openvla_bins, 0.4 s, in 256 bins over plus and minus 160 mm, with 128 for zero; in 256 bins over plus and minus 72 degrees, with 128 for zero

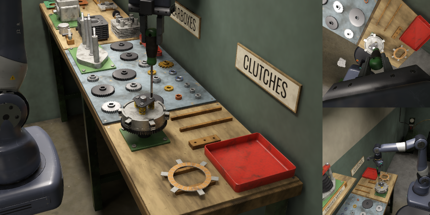R -24 -182 1115, -1 87 50, 95 17 -28, 31. Base. Camera 715, 0 -86 -51

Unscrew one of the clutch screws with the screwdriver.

129 129 127 128 206 173 49 128 128 128
